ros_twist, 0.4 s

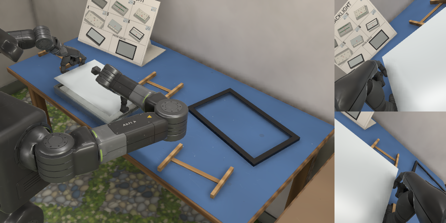R 536 -90 56, 0 0 -100, 98 -22 0, 27, tips 15 18 107, 16 77 108, 6 44 72, -10 40 65, -22 40 58. L 613 268 58, 0 1 -100, -98 21 0, 29, tips 14 -16 107, 16 -78 108, 7 -43 71, -9 -40 63, -21 -39 57. Base. Camera -390 -798 971, 67 40 -63, 52 -86 0

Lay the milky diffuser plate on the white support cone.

right_twist: {linear: {x: 0.000, y: 0.006, z: 0.000}, angular: {x: -0.01, y: 0.00, z: 0.00}}
right_gripper: {position: 0.026}
right_thumb: {thumb_x: 0.000, thumb_y: 0.000, thumb_z: 0.000}
right_index: {index_x: 0.000, index_y: 0.000, index_z: 0.000}
right_middle: {middle_x: 0.000, middle_y: 0.000, middle_z: 0.000}
right_ring: {ring_x: 0.000, ring_y: 0.000, ring_z: 0.000}
right_little: {little_x: 0.000, little_y: 0.000, little_z: 0.000}
left_twist: {linear: {x: 0.000, y: 0.006, z: -0.002}, angular: {x: -0.01, y: 0.00, z: 0.00}}
left_gripper: {position: 0.028}
left_thumb: {thumb_x: 0.000, thumb_y: 0.000, thumb_z: 0.000}
left_index: {index_x: 0.000, index_y: 0.000, index_z: 0.000}
left_middle: {middle_x: 0.000, middle_y: 0.000, middle_z: 0.000}
left_ring: {ring_x: 0.000, ring_y: 0.000, ring_z: 0.000}
left_little: {little_x: 0.000, little_y: 0.000, little_z: 0.000}
cmd_vel: {linear: {x: 0.000, y: 0.001}, angular: {z: 0.001}}
